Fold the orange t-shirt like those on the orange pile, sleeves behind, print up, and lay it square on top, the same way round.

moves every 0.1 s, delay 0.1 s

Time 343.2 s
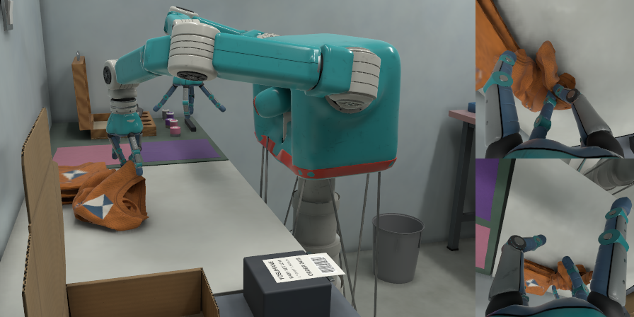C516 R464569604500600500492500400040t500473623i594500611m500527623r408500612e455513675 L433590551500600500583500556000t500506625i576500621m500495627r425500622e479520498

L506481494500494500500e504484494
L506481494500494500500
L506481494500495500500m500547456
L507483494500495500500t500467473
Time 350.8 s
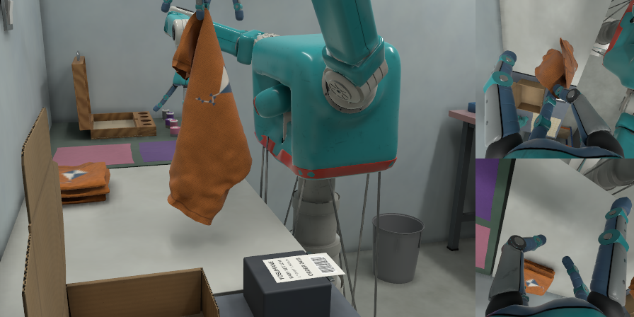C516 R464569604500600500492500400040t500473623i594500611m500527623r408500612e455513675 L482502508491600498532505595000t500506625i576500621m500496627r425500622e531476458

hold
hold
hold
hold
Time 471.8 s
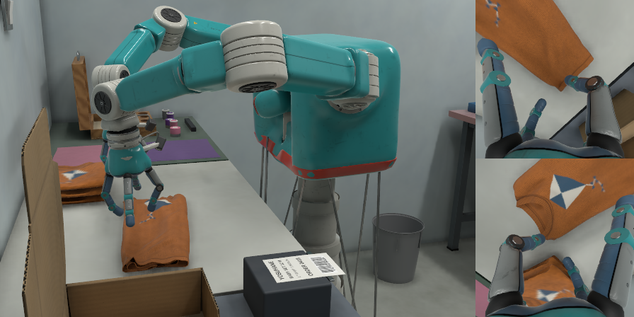C516 R430592553509600502409509460044t500471623i596500608m500529623r404500608e451514615 L450592486509600502599490510045t500529623i594500611m500471623r404500608e505517449

R501498501500490500500 L507497508500506502500
R501499501499489501500 L507497509500506502500
R501499500499487501500 L508498509500506501500
R501499500499487501500 L508498510500507501500
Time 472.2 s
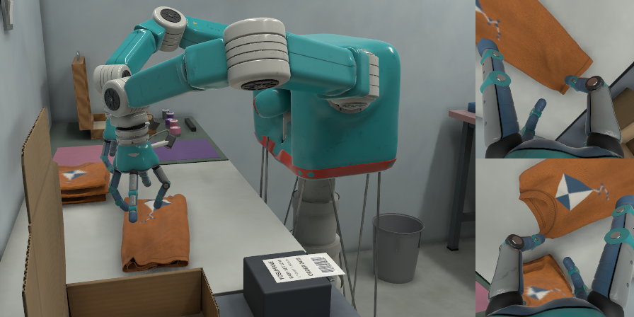C516 R430592553507600503417508445044t500471623i596500608m500529623r404500608e451515615 L453592489507600501600493502045t500529623i594500611m500471623r404500608e506516449

R501499500499486501500e501497500 L508498512500508502500
R501498501499485501500 L508497513500508502500
R502498501499485501500 L509497513500509502500
R501500501498485501500 L509498514500509502500
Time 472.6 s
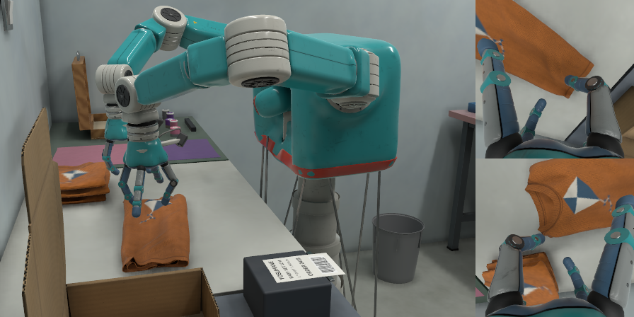C516 R430592553505600503428506430044t500471623i596500608m500529623r404500608e451514615 L456592493505600501599495491045t500529623i594500611m500471623r404500608e506515449

R500500500498484501500 L509498515500509502500
R501499500499483501500 L510498516500509501500
R501498501499483501500 L510498516500509501500
R501499501499483501500 L509499516500509502500
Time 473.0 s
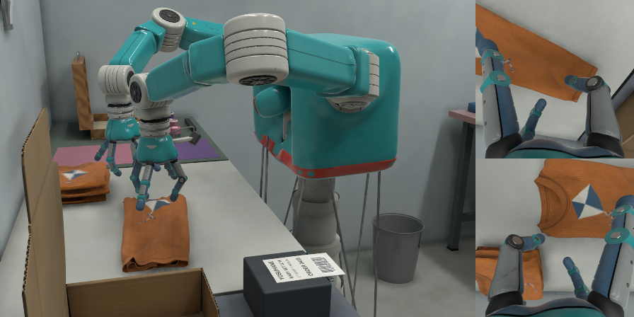C516 R430593553503600502450504413044t500471623i596500608m500529623r404500608e450515616 L460591501503600500597497476045t500529623i594500611m500471623r404500608e506515450

R501500501499483501500 L509499517500509502500
R502500501499483501500e500499502 L509499517500510501500
R501499501498483501500 L509499517500510501500e494497507
R501499501498484501500 L509499518500509500500
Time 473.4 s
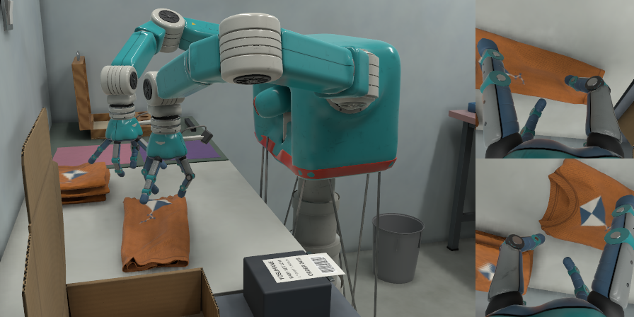C516 R430593554501600501475502403044t500471623i596500608m500529623r404500608e449516618 L464592508500600500592500462045t500529623i594500611m500471623r404500608e504515451

R501500501499485501500 L508499519500508500500
R501502501499486501500 L508500518500508500500
R501504500500488501500 L508501518500509500500
R501506501500489500500 L507501518500508500500
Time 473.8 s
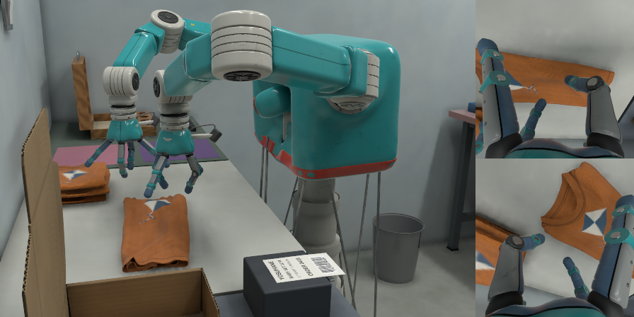C516 R430594554500600500497500400044t500471623i596500608m500529623r404500608e449516619 L467592516500600500587500450045t500529623i594500611m500471623r404500608e500514455

R501509501500490500500 L506500518500507500500
R501511501500491500500 L506500517500507500500
R501512501500491500500 L506501517501507500500
R501512501499491500500 L506501516501507500500
